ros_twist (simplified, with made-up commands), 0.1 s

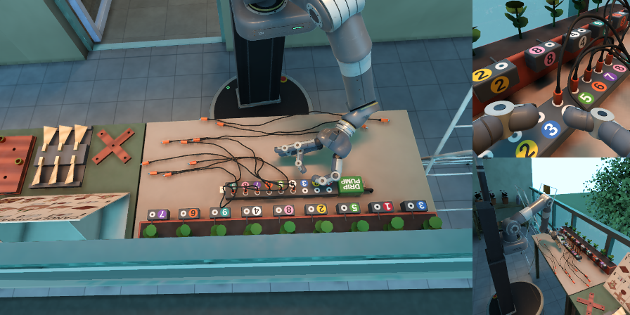R 634 40 79, 60 -72 -35, -78 -62 -6, 23, tips 0 -24 158, 30 123 158, 0 22 160, -30 123 158. Base. Camera 961 -172 1009, -42 0 -91, 13 99 -7

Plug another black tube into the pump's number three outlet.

twist: {linear: {x: -0.055, y: 0.095, z: 0.030}, angular: {x: 0.64, y: 0.23, z: -0.28}}
gripper: {position: 0.023}
thumb: {thumb_x: 0.000, thumb_y: 0.000, thumb_z: 0.000}
index: {index_x: 0.000, index_y: 0.000, index_z: 0.000}
middle: {middle_x: 0.000, middle_y: 0.000, middle_z: 0.000}
ring: {ring_x: 0.000, ring_y: 0.000, ring_z: 0.000}
cmd_vel: {linear: {x: 0.000, y: 0.000}, angular: {z: 0.00}}
